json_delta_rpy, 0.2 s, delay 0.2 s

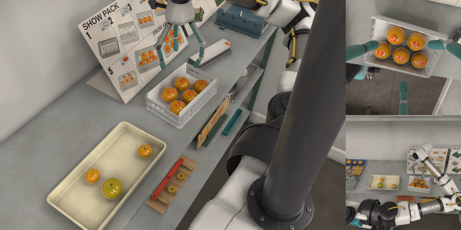R 456 -378 1017, 0 0 -100, -26 -96 0, 100, tips 0 -56 200, 49 28 199, -49 28 200. Base. Camera 15 230 1628, 39 -52 -76, -79 -61 1

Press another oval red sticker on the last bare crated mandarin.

{"arm": {"position": {"x": 0.6, "y": 4.4, "z": -9.1}, "rotation": {"roll": -1.2, "pitch": -1.5, "yaw": 1.6}, "grip": 0.41, "thumb": {"thumb_x": 0.0, "thumb_y": 7.2, "thumb_z": -4.0}, "index": {"index_x": -6.0, "index_y": -3.4, "index_z": -4.0}, "middle": {"middle_x": 5.5, "middle_y": -3.4, "middle_z": -2.0}}}
